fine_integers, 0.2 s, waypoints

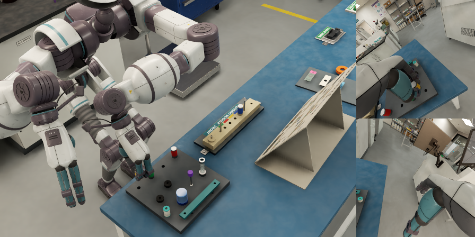R 703 -564 295, 0 1 -100, 86 -50 -1, 119, tips 21 -14 152, 30 130 154, 6 130 155. L 674 -344 91, -1 -1 -100, -100 4 1, 10, tips 22 -41 152, 33 -72 155, 9 -71 154. Base. Camera 1399 -837 1116, -53 51 -68, 74 67 -7
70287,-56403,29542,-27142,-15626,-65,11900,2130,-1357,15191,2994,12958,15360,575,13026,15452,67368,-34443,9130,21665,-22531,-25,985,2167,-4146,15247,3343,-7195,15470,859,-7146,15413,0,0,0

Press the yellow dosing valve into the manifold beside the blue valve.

70277,-56347,29578,-27148,-15627,-55,11900,2125,-1353,15192,2996,12954,15362,572,13023,15453,67881,-30634,12330,21666,-22525,-53,0,2435,-6317,14425,3083,-5796,14955,792,-6007,14881,12,3,7
